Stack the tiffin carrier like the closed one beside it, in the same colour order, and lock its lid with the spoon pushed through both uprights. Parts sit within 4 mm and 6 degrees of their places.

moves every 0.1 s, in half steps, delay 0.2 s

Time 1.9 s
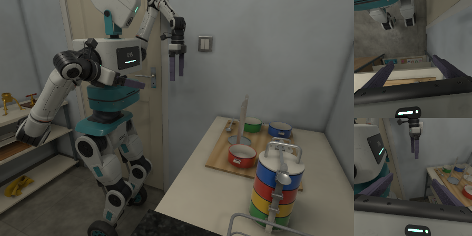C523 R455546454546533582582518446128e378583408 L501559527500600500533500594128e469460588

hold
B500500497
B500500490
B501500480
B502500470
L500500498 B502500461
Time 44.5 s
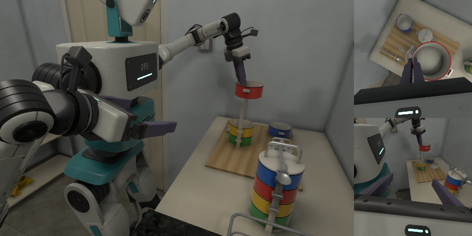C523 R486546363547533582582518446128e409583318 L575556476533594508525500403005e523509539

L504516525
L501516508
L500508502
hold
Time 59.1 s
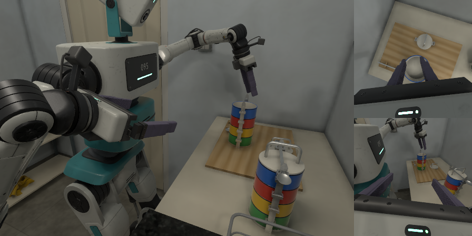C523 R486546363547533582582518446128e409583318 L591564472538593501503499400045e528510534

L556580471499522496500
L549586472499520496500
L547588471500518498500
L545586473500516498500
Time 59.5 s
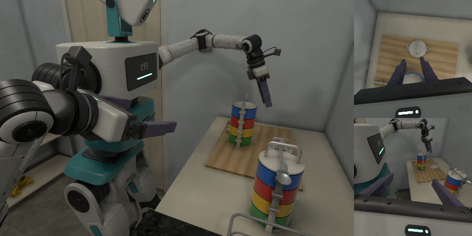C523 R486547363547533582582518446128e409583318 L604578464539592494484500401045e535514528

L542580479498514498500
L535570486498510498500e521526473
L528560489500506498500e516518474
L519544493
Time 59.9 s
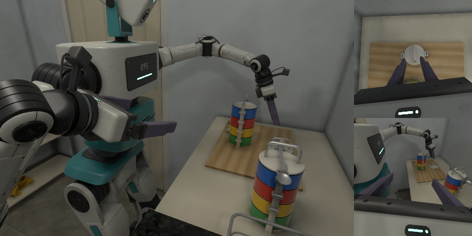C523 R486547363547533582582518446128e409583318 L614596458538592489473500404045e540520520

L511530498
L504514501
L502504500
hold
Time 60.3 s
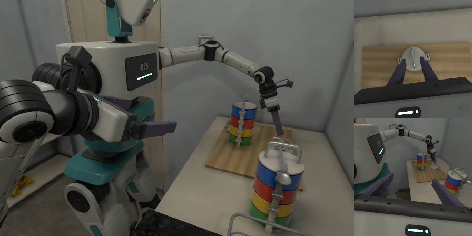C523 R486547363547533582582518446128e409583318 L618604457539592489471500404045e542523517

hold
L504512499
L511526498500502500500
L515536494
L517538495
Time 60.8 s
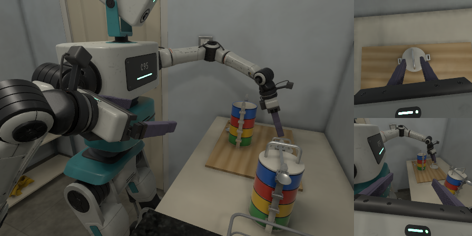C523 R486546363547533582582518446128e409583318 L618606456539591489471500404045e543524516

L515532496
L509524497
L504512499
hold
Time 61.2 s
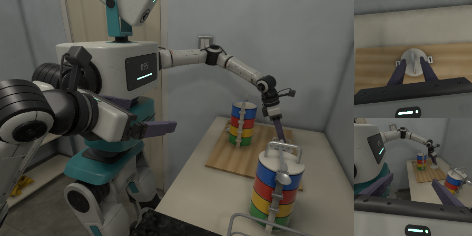C523 R486547363547533582582518446128e409583318 L622614455539592488470500405045e545528512

hold
L500500500500500500460
L500500500500500500460
L500500500500500500460
hold
L500500500500500500473
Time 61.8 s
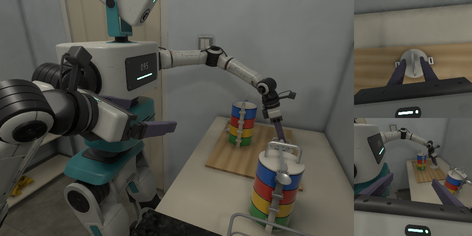C523 R486547363547533582582518446128e409583318 L622615455539591488470500405038e545528512

hold
L500498500
L500484500
L500464500
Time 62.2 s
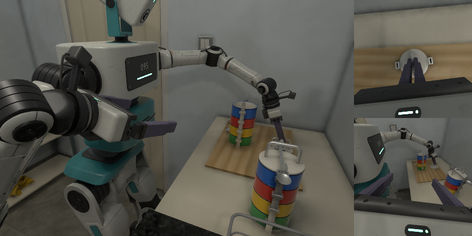C523 R486547363547533582582518446128e409583318 L622615455539591488470500405007e545528512

L496438501
L489418504
L483406505
L478402509500502500500e479454527
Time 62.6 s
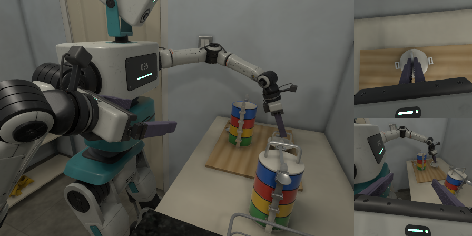C523 R486547363547533582582518446128e409583318 L621602456539591488470500405007e543523515

L476400510
L474400510
L474400508500502502500
L474400510
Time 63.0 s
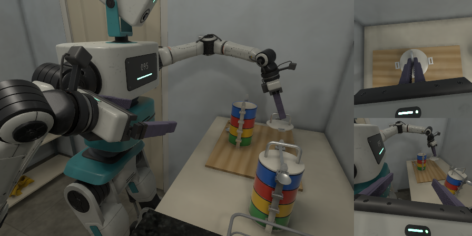C523 R486547363547533582582518446128e409583318 L616580458539591488469500405007e539514521

L465406512500504500500
L455414517
L437428524500504500500e463478538
L422446529500506502500
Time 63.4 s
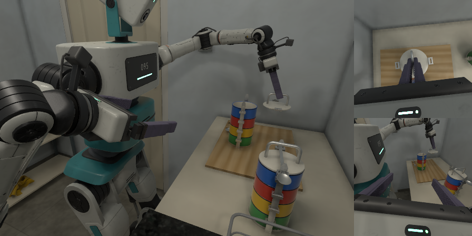C523 R486547363547533582582518446128e409583318 L608560461539591487467500406007e534508527

L411466534500506502500
L411480534502506502500
L422492529502506502500
L435498524500504502500
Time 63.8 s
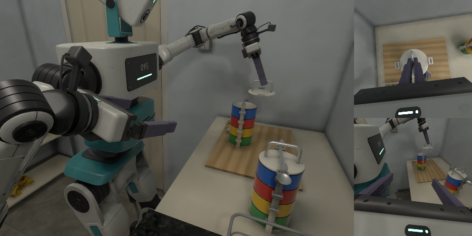C523 R486546363547533582582518446128e409583318 L590551468538591485463500407007e524509538

L461510516
L483518505
L496516501
hold
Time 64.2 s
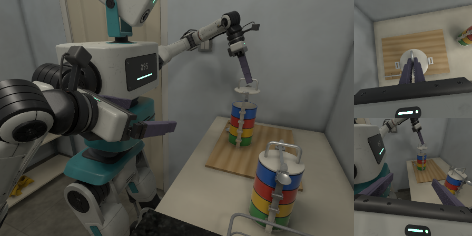C523 R486546363547533582582518446128e409583318 L580552472537591484461500408007e519513544

L500500500500502500500
hold
hold
L500510498
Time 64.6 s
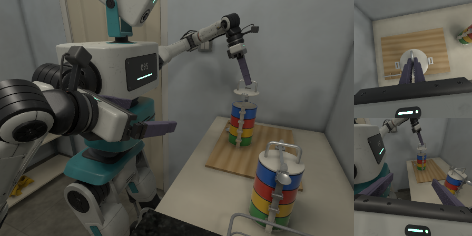C523 R486547363547533582582518446128e409583318 L580553472537592484460500408007e519513544

L498522498500498500500
L498526498
L500522500
L500520500
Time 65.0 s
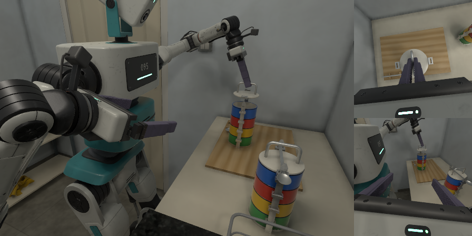C523 R486547363547533582582518446128e409583318 L580557471537592485461500408007e519514545

L500516500e498500502
L500508500e495496503
hold
hold
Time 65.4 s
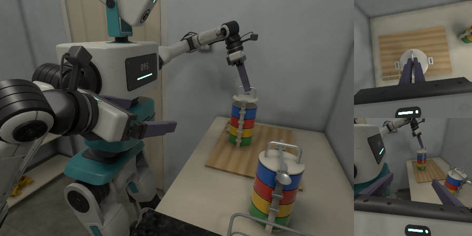C523 R486546363547533582582518446128e409583318 L580560472537592484461500408007e518515545

hold
L500510500
L500522500
L500528500
L500526500
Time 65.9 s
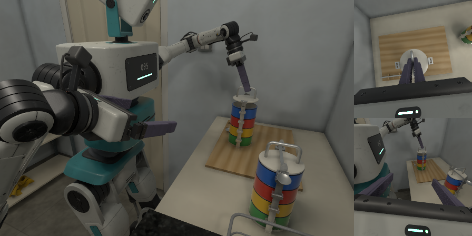C523 R486547363547533582582518446128e409583318 L580562471537592485461500408007e518516546

L500522500
L498518500
hold
hold
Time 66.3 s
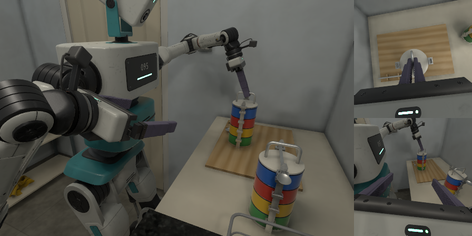C523 R486547363547533582582518446128e409583318 L580567471537592485461500408007e518517546

hold
L500504500500500500540
L500504500500500500540
L500504500500500500540
L500504500500500500540
L502500500500500500535
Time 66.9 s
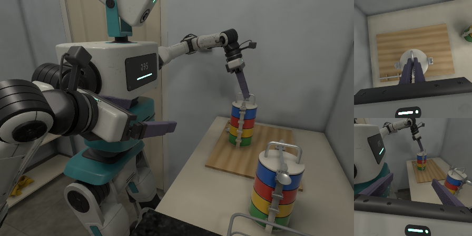C523 R486547363547533582582518446128e409583318 L580568471537592485461500408021e518517546

hold
hold
hold
hold
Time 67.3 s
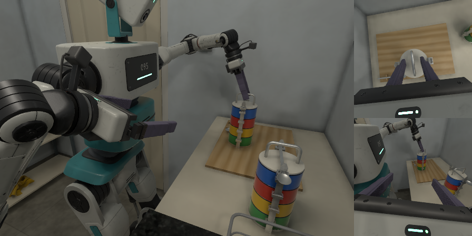C523 R486547363547533582582518446128e409583318 L580568471537592485461500408047e518517546

hold
L496492501
L491478505
L478464512498496502500
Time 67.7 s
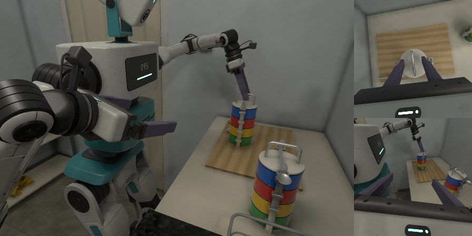C523 R486547363547533582582518446128e409583318 L580567472537592485461500408056e518517546

L460458522497490506500
L450464532496482510500
L445482539496474513500
L444496541493472517500
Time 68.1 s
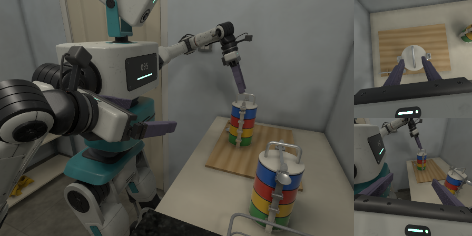C523 R486547363547533582582518446128e409583318 L573559476535592485468497405056e514518549

L444500541493472517500
L451504538495470517500
L460510534495470517500
L470516532493470517500
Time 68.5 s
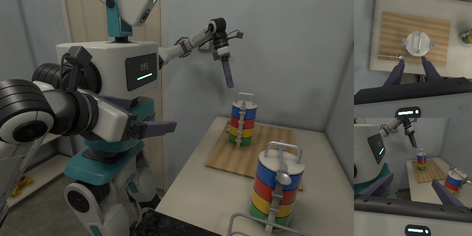C523 R486546363547533582582518446128e409583318 L561559485527596487491490401056e508523554

L479522529493470515500
L489528527495470515500
L496532524495472517500
L505536519493472517500
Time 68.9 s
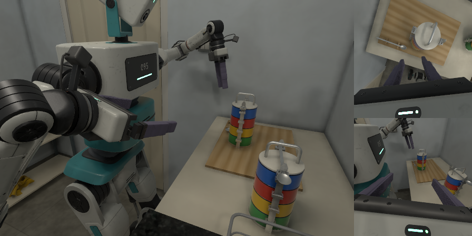C523 R486546363547533582582518446128e409583318 L556564492518598488515485402056e504528556

L511540516493470515500
L516544515495470515500
L520546514493470515500
L522546514494470513500
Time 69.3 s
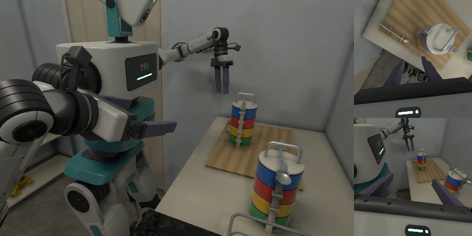C523 R486546363547533582582518446128e409583318 L558572496508599486539484409056e503529556

L520546514494472513500
L520544512493472515500
L520544512493470515500
L522544514494470513500
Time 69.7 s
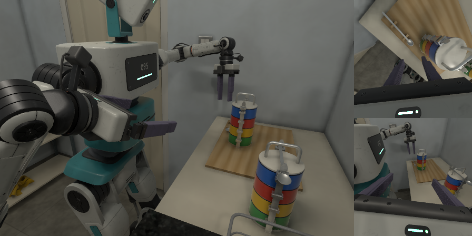C523 R486546363547533582582518446128e409583318 L563583499500598482560486421056e504529556

L522546514494470513500
L522544512493472515500
L522544512493472515500
Re502500500 L521546510493470515500e518490491
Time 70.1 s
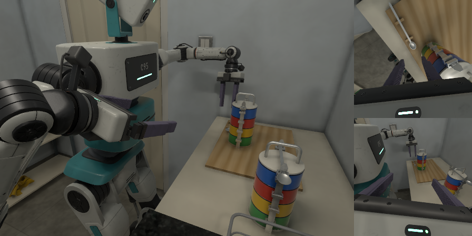C523 R486546363547533582582518446128e409583318 L568593501493597477577491437056e507529554

L519550509495470515500
L519552505496474512500
L510560500496480510500
L505554495497488506500
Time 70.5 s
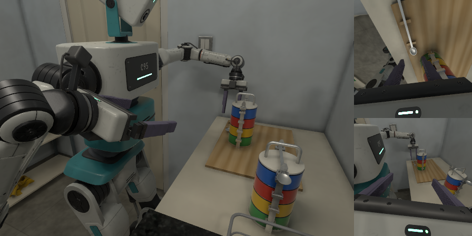C523 R486547363547533582582518446128e409583318 L572604503487595471590498456056e512527551

L499538492
L497522493
L499508496
hold
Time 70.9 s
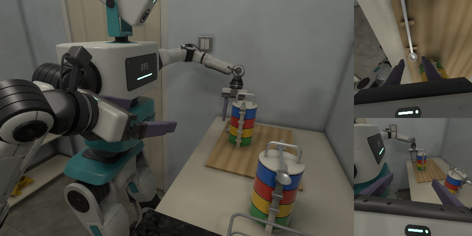C523 R486547363547533582582518446128e409583318 L572613502486594469592500461056e515528550

hold
L499512496
L495526491
L494536487
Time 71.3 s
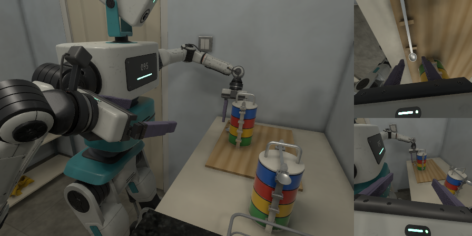C523 R486547363547533582582518446128e409583318 L572614501486594469592500460056e515528550

L494540487
L496534489
L497524491
L499512496
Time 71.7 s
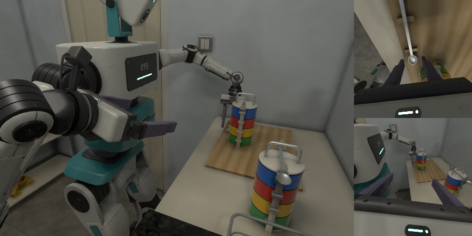C523 R486547363547533582582518446128e409583318 L571622499486594469592500460056e517529548

hold
hold
L500500500500498500460
L500500500500500500460
L500500500500500500460
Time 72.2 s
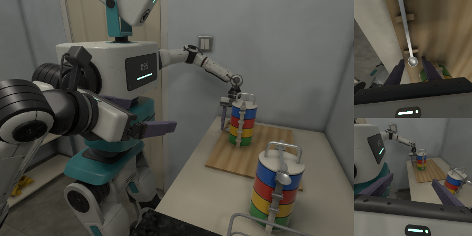C523 R486547363547533582582518446128e409583318 L571623498487594469592500461056e517530548

L500500500500500500460
L500500500500500500470
hold
L500496500
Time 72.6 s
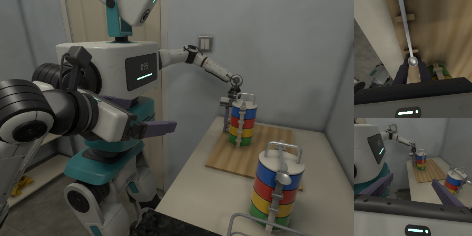C523 R486547363547533582582518446128e409583318 L571623498486594469592500461028e517530548

L500484500
L498466500
L485444506
L469428513
L448426520
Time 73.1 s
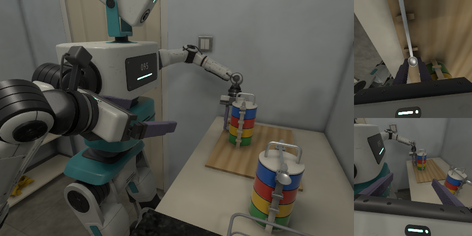C523 R486547363547533582582518446128e409583318 L570618498487594469592500461028e514529551

L436428522
L431426511
L434424495
L445430466
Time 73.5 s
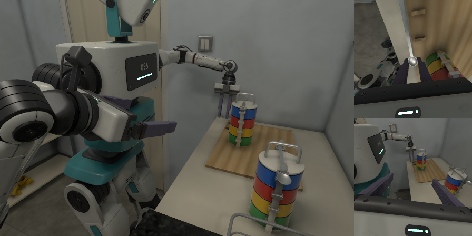C523 R486546363547533582582518446128e409583318 L559602502488594469592499461028e499534558

L458436438
L469446420
L479454409
L486460404
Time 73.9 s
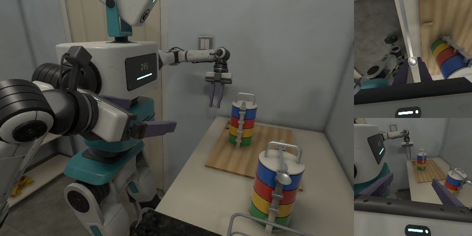C523 R486546363547533582582518446128e409583318 L548587493487594469592500461028e498533558

L492466403
L497472400498500500500
L501478397e568452457
L507486398e570450447
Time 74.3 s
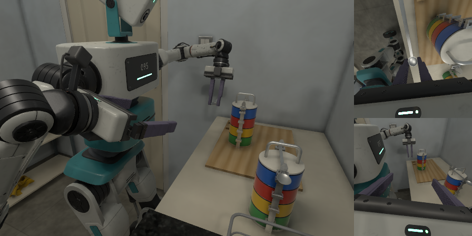C523 R486547363547533582582518446128e409583318 L544578473487594469592500461028e512525552

L513490399
L517496397
L519498398
L519500398
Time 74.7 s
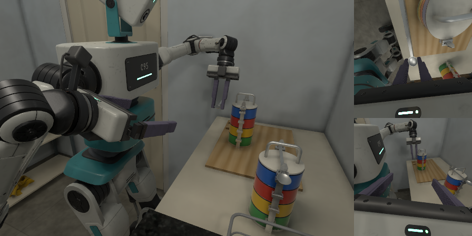C523 R486547363547533582582518446128e409583318 L546576450486594470592501461028e527515537

L519500398
L519500400
L520500404
L520500416
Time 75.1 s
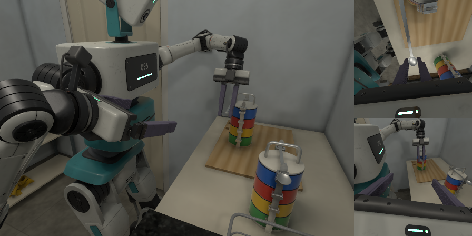C523 R486547363547533582582518446128e409583318 L549575427486594469592501461028e539510518

L521500437
L518500475
L515498507
L510498514
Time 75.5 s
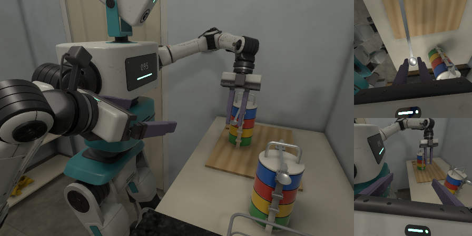C523 R486547363547533582582518446128e409583318 L552576411486594469592501461028e544509505

L503500507
hold
hold
L503500507e497494504
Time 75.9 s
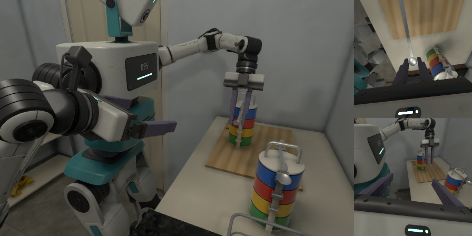C523 R486547363547533582582518446128e409583318 L554575413487594469592500461028e544510507

L504500511
L504500511
L504500511
L504500511
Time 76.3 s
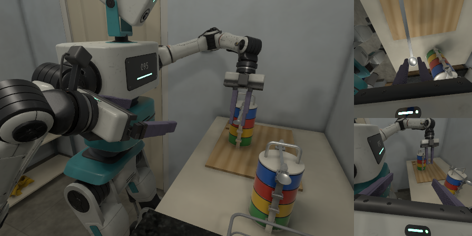C523 R486546363547533582582518446128e409583318 L555576414487594469592500461028e543509508

L503500509
hold
hold
hold
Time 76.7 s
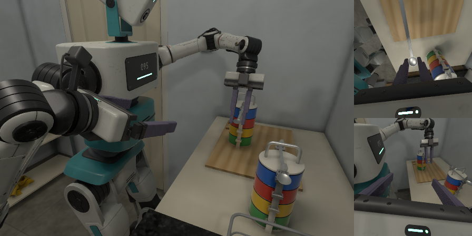C523 R486547363547533582582518446128e409583318 L555576416487594469592500461028e543509509

L508500515
L514500535
L522500552
L524500563
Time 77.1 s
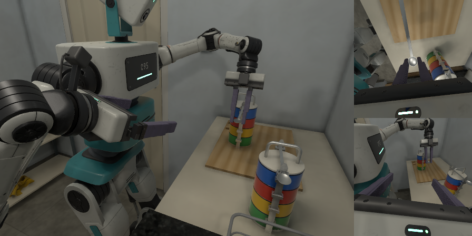C523 R486547363547533582582518446128e409583318 L557576420487594469592500461028e542510512

L527500567
L526500565
L523500557
L519500546
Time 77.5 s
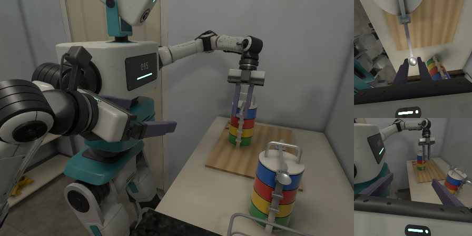C523 R486546363547533582582518446128e409583318 L563576434487594468592500461028e538513522

L514500535
L510500526
L506500513
L501500504502500500500
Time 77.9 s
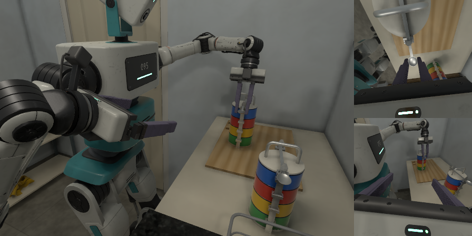C523 R486547363547533582582518446128e409583318 L566576442487594468592500461028e536515527

hold
hold
L502500502
L501500504
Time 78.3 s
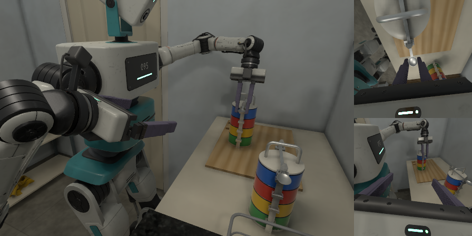C523 R486547363547533582582518446128e409583318 L566576442487594469592500461028e536515527

L503500509
L504500511
L508500515
L507500517
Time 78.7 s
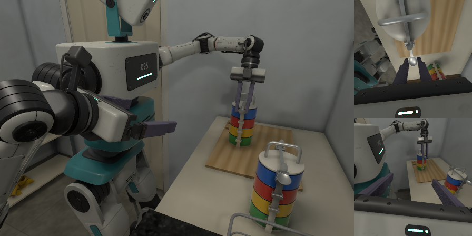C523 R486547363547533582582518446128e409583318 L567576444487594469592500461028e535515528

L505500517
L506500513
hold
hold
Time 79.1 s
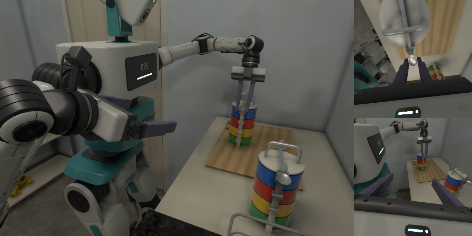C523 R486546363547533582582518446128e409583318 L569576448487594469592500461028e534516529

hold
L500500500500500500528
hold
hold
hold
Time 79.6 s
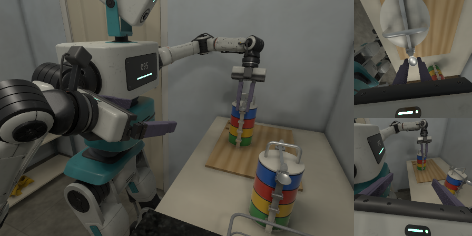C523 R486547363547533582582518446128e409583318 L569576448486594469592500461036e534516529

hold
hold
L500492502
L503480509
L496462513e488482508
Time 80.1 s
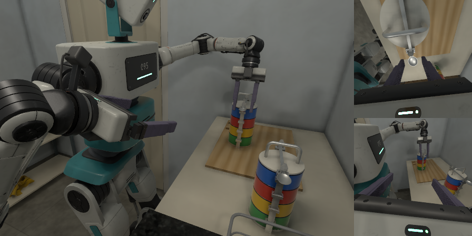C523 R486547363547533582582518446128e409583318 L569575448486594469592500461056e534516529

L483444517
L462436518
L442440517
L430446517500500500500
